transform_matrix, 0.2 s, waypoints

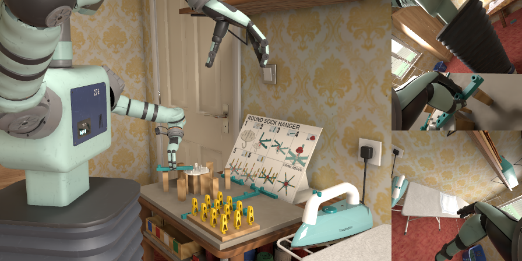R 453 -146 538, 0 0 -100, 100 0 0, 81, tips 13 -10 103, 18 89 104, 3 90 105. L 132 541 118, 1 -3 -100, -19 98 -4, 9, tips 13 -29 104, 17 -51 105, 4 -51 106. Base. Camera 534 -905 567, -20 96 -20, 98 20 -3
right matrix: -0.001 1.000 -0.001 0.453 1.000 0.001 0.000 -0.146 0.000 -0.001 -1.000 0.538; gripper: 0.081; thumb: 0.013 -0.010 0.103; index: 0.018 0.089 0.104; middle: 0.003 0.090 0.105
left matrix: -0.981 -0.192 0.012 0.132 -0.192 0.981 -0.033 0.541 -0.005 -0.035 -0.999 0.118; gripper: 0.009; thumb: 0.013 -0.029 0.104; index: 0.017 -0.051 0.105; middle: 0.004 -0.051 0.106
base: 0.000 0.000 0.000

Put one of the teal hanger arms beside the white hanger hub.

right matrix: -0.001 1.000 -0.002 0.453 1.000 0.001 0.000 -0.146 0.000 -0.002 -1.000 0.538
left matrix: -0.981 -0.193 0.012 0.131 -0.193 0.981 -0.031 0.541 -0.006 -0.033 -0.999 0.112; gripper: 0.000; thumb: 0.015 -0.045 0.099; index: 0.017 -0.041 0.102; middle: 0.003 -0.044 0.103
